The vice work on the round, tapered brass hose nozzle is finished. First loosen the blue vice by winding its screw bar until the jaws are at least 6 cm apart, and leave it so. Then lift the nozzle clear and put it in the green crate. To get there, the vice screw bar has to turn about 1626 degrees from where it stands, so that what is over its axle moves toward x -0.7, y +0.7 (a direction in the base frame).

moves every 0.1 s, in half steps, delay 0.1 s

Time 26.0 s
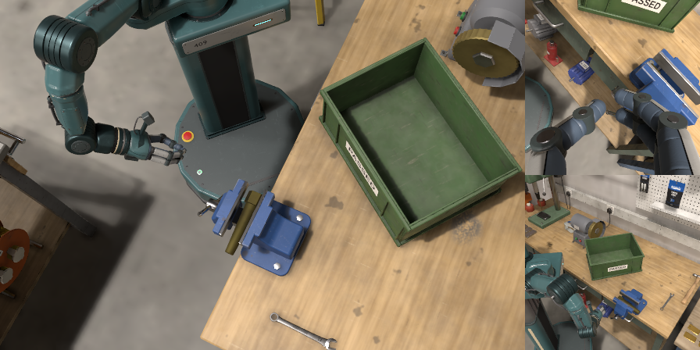C571 R426821374583556503529462413006t500487622i510508623m490508623e391735395

R505572472523544475500t500512496i500493497m500493497
R506572468525544475500t500518491i500488494m500488494
R506572466525544475500t500498501i500503501m500503501
R508570467525544475500t500494504i500507503m500507503
R507566471522542477500
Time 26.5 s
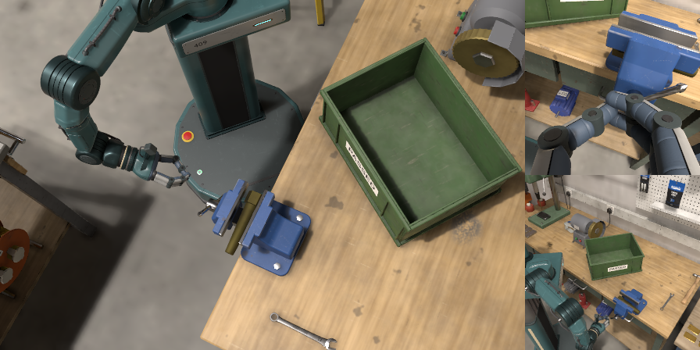C571 R427841365591537478484481403000t500496619i510502621m490502621e383761389

R506558475520536478500i500505502m500505502
R505542481514528483500
R503528488509518488500
R503516495503510495500
hold
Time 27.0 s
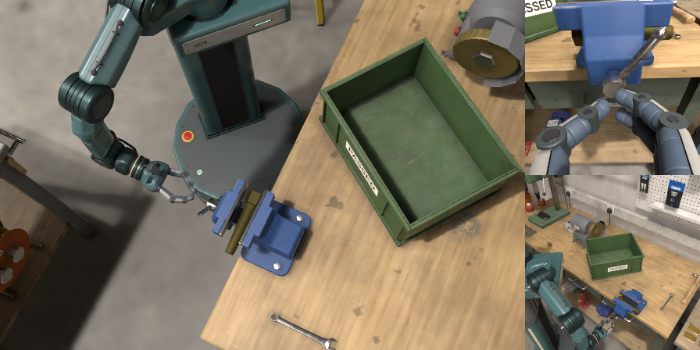C571 R428852359588526460458500409003t500491622i510508623m490508623e384780391

hold
R500498502500500500500
hold
R504506499
R511540488
